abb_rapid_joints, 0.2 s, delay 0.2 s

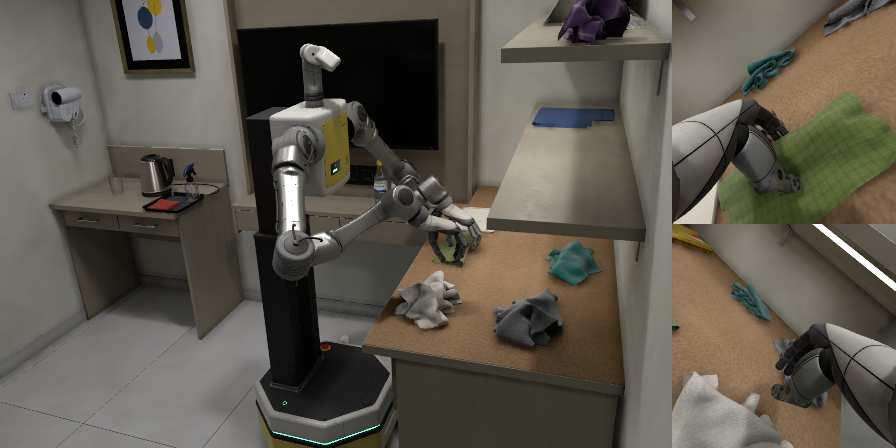R joints 21 58 -39 135 24 -67 49, 550 -226 153, 16 6 -99, 93 33 17, 22, tips 15 32 134, 25 70 135, 7 70 136, -11 70 131. L joints 19 41 -56 124 2 -81 68, 513 157 22, 3 -1 -100, -100 5 -3, 65, tips 12 -10 134, 25 -91 135, 7 -91 135, -12 -92 132. Torso joints 765. Base. Camera 884 -1787 887, -37 85 -36, 92 38 -7
T_ROB_R: MoveAbsJ [20.5,57.7,-38.9,135.1,24.2,-66.7,49.0], vmax, fine, tool0;
T_ROB_R: g_MoveTo 22.2;
T_ROB_R: Set_thumb [15.4,31.5,134.3];
T_ROB_R: Set_index [25.1,70.0,135.5];
T_ROB_R: Set_middle [6.7,69.7,135.6];
T_ROB_R: Set_ring [-11.2,70.2,131.4];
T_ROB_L: MoveAbsJ [19.5,40.6,-56.4,124.4,2.5,-80.5,67.7], vmax, fine, tool0;
T_ROB_L: g_MoveTo 64.8;
T_ROB_L: Set_thumb [12.0,-10.4,133.9];
T_ROB_L: Set_index [24.8,-91.4,135.2];
T_ROB_L: Set_middle [6.6,-91.4,135.2];
T_ROB_L: Set_ring [-11.8,-92.1,131.7];
Set_torso [765.3];
Set_base [0.0,0.0,0.0];

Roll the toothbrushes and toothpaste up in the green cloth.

T_ROB_R: g_MoveTo 22.0;
T_ROB_R: Set_thumb [15.4,32.1,134.1];
T_ROB_R: Set_index [24.9,70.8,135.5];
T_ROB_R: Set_middle [6.7,70.4,135.5];
T_ROB_L: MoveAbsJ [19.3,40.7,-56.4,124.2,2.3,-80.2,67.7], vmax, fine, tool0;
T_ROB_L: g_MoveTo 65.1;
T_ROB_L: Set_thumb [11.6,-10.2,133.8];
T_ROB_L: Set_index [24.7,-91.6,135.2];
T_ROB_L: Set_middle [6.6,-91.6,135.2];
T_ROB_L: Set_ring [-11.7,-92.3,131.7];
